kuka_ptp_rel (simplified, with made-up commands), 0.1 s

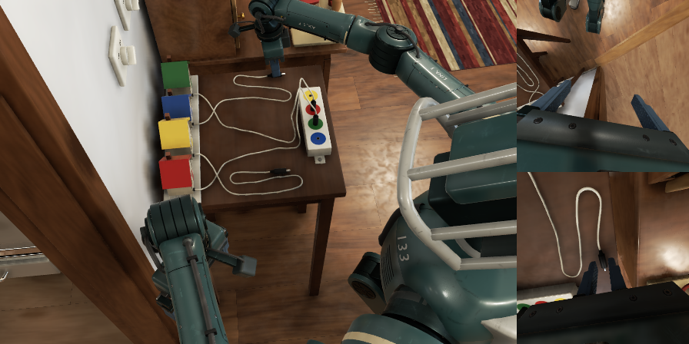R joints 86 33 -79 41 -102 98 -32, 606 -371 793, -7 -6 -100, 63 -77 0, 21. L joints -18 134 40 110 134 -88 42, 369 253 1006, 0 0 -100, 0 100 0, 110. Torso joints 226. Base. Camera 117 426 1769, 31 -44 -84, -85 -52 -4

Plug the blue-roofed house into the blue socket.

R: PTP_REL {A1 -0.07, A2 -0.36, A3 -0.06, A4 -0.63, A5 -0.05, A6 -0.21, A7 -0.26}
